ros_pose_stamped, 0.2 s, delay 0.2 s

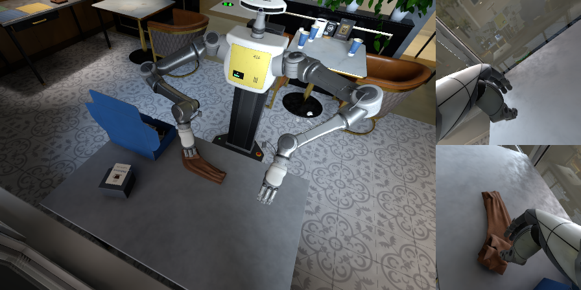R 570 -108 78, -23 -11 -97, 74 62 -25, 33, tips 15 26 134, 25 75 135, 6 75 135, -12 76 131. L 700 314 163, 21 0 -98, -98 -1 -21, 45, tips 14 -20 134, 25 -81 135, 7 -82 135, -11 -82 131. Base. Camera 1178 273 947, -61 -23 -76, -42 90 6
right_pose: {position: {x: 0.5702, y: -0.1082, z: 0.0785}, orientation: {x: -0.424, y: -0.896, z: 0.100, w: 0.081}}
right_gripper: {position: 0.0326}
right_thumb: {thumb_x: 0.0146, thumb_y: 0.0263, thumb_z: 0.1342}
right_index: {index_x: 0.0247, index_y: 0.0751, index_z: 0.1353}
right_middle: {middle_x: 0.0064, middle_y: 0.0751, middle_z: 0.1353}
right_ring: {ring_x: -0.0116, ring_y: 0.0759, ring_z: 0.1310}
left_pose: {position: {x: 0.7002, y: 0.3144, z: 0.1627}, orientation: {x: -0.707, y: 0.700, z: -0.073, w: 0.073}}
left_gripper: {position: 0.0453}
left_thumb: {thumb_x: 0.0136, thumb_y: -0.0200, thumb_z: 0.1338}
left_index: {index_x: 0.0248, index_y: -0.0814, index_z: 0.1354}
left_middle: {middle_x: 0.0066, middle_y: -0.0816, middle_z: 0.1353}
left_ring: {ring_x: -0.0113, ring_y: -0.0823, ring_z: 0.1314}
base: {forward: 0.0000, left: 0.0000, turn_left: 0.000}

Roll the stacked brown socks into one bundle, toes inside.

right_pose: {position: {x: 0.5502, y: -0.1252, z: 0.0919}, orientation: {x: -0.423, y: -0.905, z: -0.017, w: 0.031}}
right_gripper: {position: 0.0466}
right_thumb: {thumb_x: 0.0137, thumb_y: 0.0191, thumb_z: 0.1342}
right_index: {index_x: 0.0247, index_y: 0.0823, index_z: 0.1354}
right_middle: {middle_x: 0.0064, middle_y: 0.0824, middle_z: 0.1353}
right_ring: {ring_x: -0.0116, ring_y: 0.0830, ring_z: 0.1310}
left_pose: {position: {x: 0.7001, y: 0.3135, z: 0.1631}, orientation: {x: -0.707, y: 0.699, z: -0.073, w: 0.074}}
left_gripper: {position: 0.0458}
left_thumb: {thumb_x: 0.0131, thumb_y: -0.0200, thumb_z: 0.1338}
left_index: {index_x: 0.0247, index_y: -0.0810, index_z: 0.1353}
left_middle: {middle_x: 0.0066, middle_y: -0.0817, middle_z: 0.1353}
left_ring: {ring_x: -0.0113, ring_y: -0.0817, ring_z: 0.1314}
